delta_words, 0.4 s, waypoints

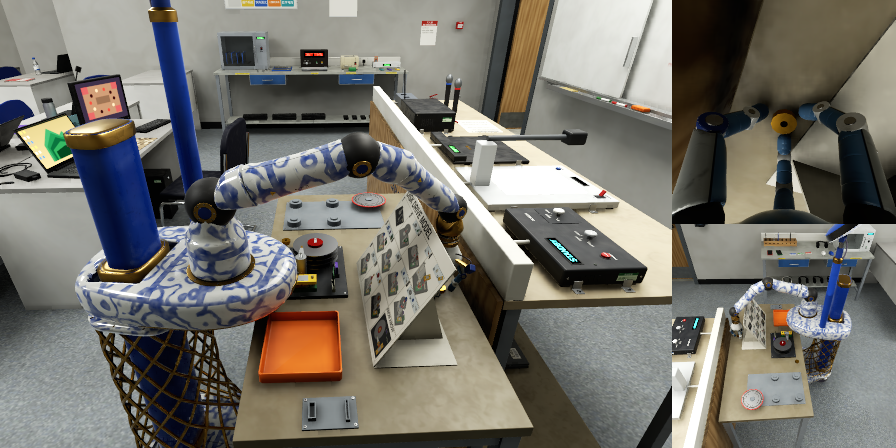R 300 697 923, 0 100 0, -100 0 1, 40, tips 0 -29 146, 24 14 146, -24 14 146. Base. Camera 1512, 0 47 88, 100 0 0

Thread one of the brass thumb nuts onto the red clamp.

R down 1 tipaway 0 close 11t500508501i494497501m504497501 B500500500
